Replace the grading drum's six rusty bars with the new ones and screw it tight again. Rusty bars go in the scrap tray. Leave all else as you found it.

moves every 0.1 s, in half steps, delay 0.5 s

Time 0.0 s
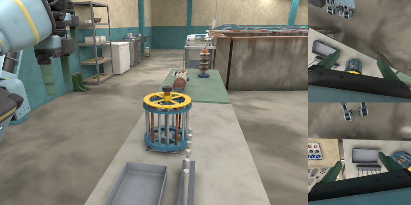C520 R439540384500600500495500600110e418521320 L413524480501600500494500600110e348506496

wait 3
R500502500e502496496 L500502500e498494504
Re503492495 Le496490507
Re504490493 Le496488507
Re504490493 Le496488507
Re504488493 Le495484509
Re505486491 L502502501e494482511
Re503484490 Le494480511
Re503482490 Le493478510
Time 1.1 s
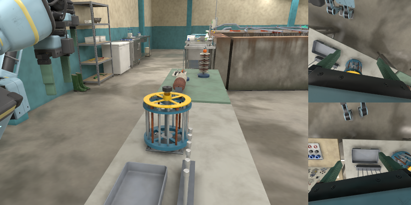C520 R438540384500600500495500600110e418520319 L413524480501600500495500600110e347505497

Re504480488 Le492476511
R500502500e504478488 Le492474514
Re504478488 Le492472514
Re504478488 Le493470512
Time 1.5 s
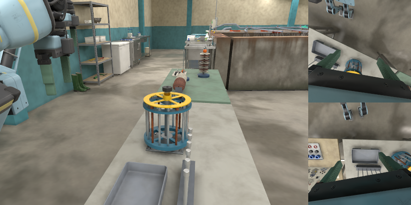C520 R438540384500600500495500600110e419518317 L413524480501600500494500600110e346502499

Re503476490 L502502501e495470513
R502502501e502474492 Le495470513
Re500474491 Le494468511
Re500476491 Le495468509
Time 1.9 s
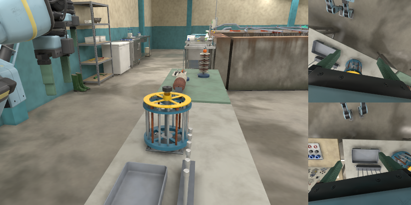C520 R438540384500600500495500600110e420513315 L413524480501600500495500600110e344497501

Re499476493 Le497468510
Re499474493 Le497466510
Re497472494 Le496462507
Re494472494 L501502503500498500500e497462505
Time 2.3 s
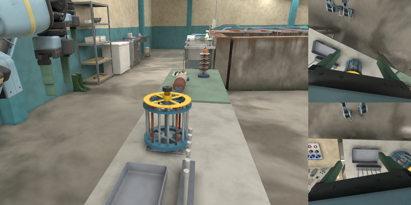C520 R439540384500600500495500600110e421507313 L414524480501600500495500600110e343490504

Re493474496 Le499462506
Re490472497 L500500500e500460504
Re488468498 Le499458502
R501500498e487470500 Le500458500
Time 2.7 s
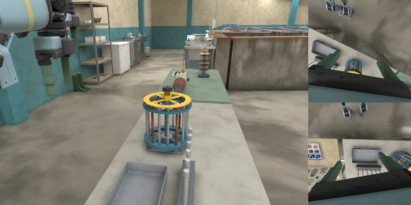C520 R439540384500600500495500600110e420502312 L414524480501600500495500600110e342483506

Re483470502 L500500500e500458500
Re482474504 Le499462497
R499500502e485480503 Le500470496
Re486486504 L500500500e500478496
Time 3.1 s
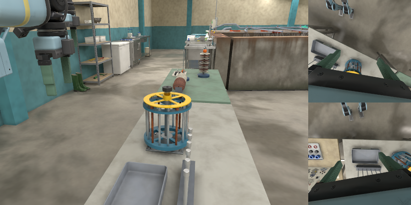C520 R439540384500600500495500600110e419495311 L414524480501600500494500600110e341474507

R500496500e487488502 Le497482496
Re487488502 Le496486498
L499498502
R500496500 L500494500
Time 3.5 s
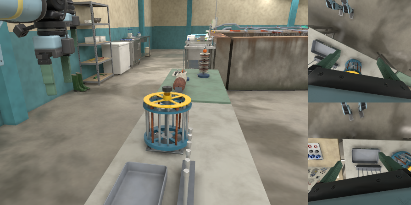C520 R439540384500600500495500600110e415489311 L413524480501600500494500600110e341465507

Re496496500 L498498499e498496499
hold
hold
hold
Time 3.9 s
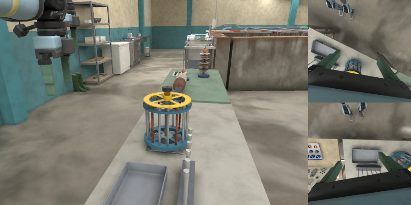C520 R439540384499600500495500600110e412486312 L413524480500600500494500600110e341461506

R500498500
hold
B501501500
B502503499
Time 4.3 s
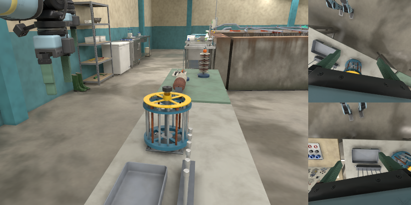C520 R439539384500600500495500600110e411485312 L413523480501600500494500600110e341460506

B503506498
B504509497
B506511497
B508514497
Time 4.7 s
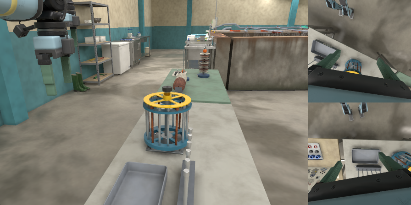C520 R439540384499600500495500600110e412486312 L413524480501600500494500600110e341460506

B509516496
B510518494
B511520494
B512523494
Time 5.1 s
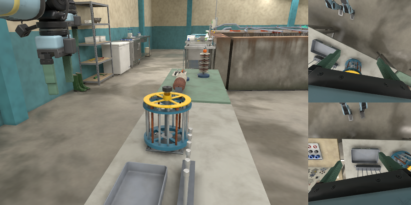C520 R440540385500600500496500600110e412486314 L415524482501600500495500600110e343460508

B513525493
B515527492
B516528492
B517530492
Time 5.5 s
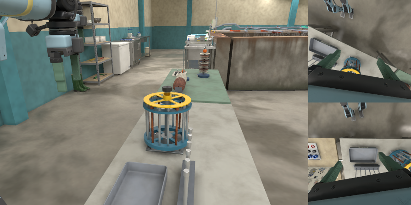C520 R443540391500600500497500600110e415486320 L420524488501600500496500600110e348460515

B517532491
B518533490
B519534490
B520536490
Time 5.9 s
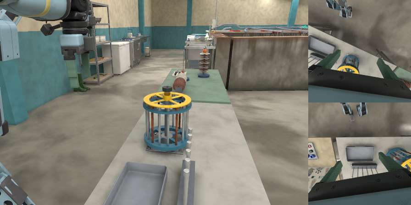C520 R448540400500600500499500600110e419486329 L427524497501600500498500600110e356460526

R502500501 B520537490
B521538489
B521538489
B521539489
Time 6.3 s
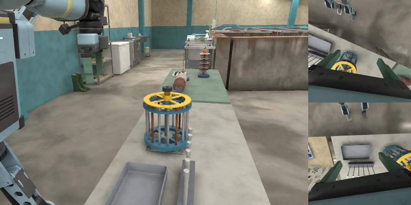C520 R456540411500600500502500600110e424486341 L437524509501600500501500600110e367460539

B522539489
B522539489
L502500501 B522539489
B522539489
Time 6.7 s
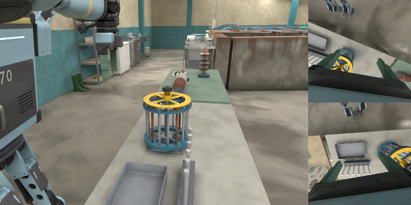C520 R465540424500600500505500600110e431486355 L450524522501600500504500600110e380460555

B521539489
B521538489
B521537489
B520537490
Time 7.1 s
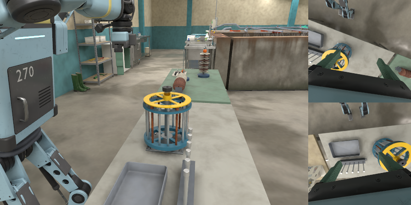C520 R475540437500600500509500600110e439486369 L463524536501600500508500600110e395460571

B519536490
B519534490
B519533490
B518532491
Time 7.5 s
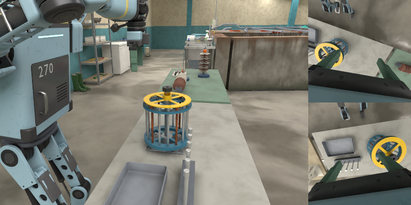C520 R486540449500600500512500599110e447486383 L477524549501600500511500599110e410460586

B516530492
B515529492
B515527492
B514525493
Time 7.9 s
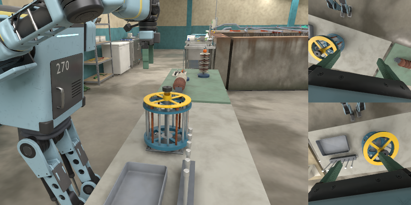C520 R496540461500600500515500599110e455486396 L490524560501600500514500599110e424460600

B513522494
B511520494
B510518494
B509516495
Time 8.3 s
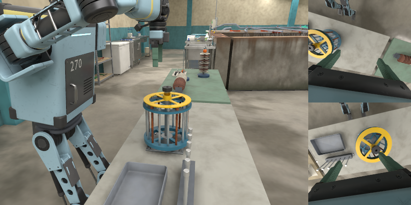C520 R505540470500600500518500598110e462486406 L502524570501600500517500599110e437460611

B507514497
B506512497
B505509497
B503506498
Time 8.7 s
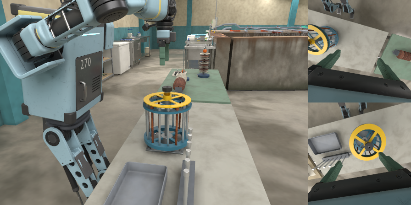C520 R512540477500600500520500598110e468486414 L511524577501600500519500598110e447460619

B502503499
hold
hold
hold
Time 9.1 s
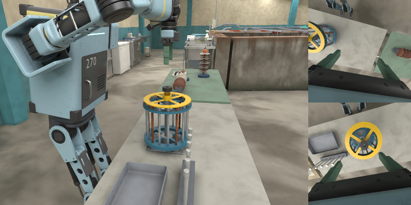C520 R516540481500600500521500598110e471486419 L516524581501600500520500598110e453460624

hold
hold
hold
L500500504500498500500
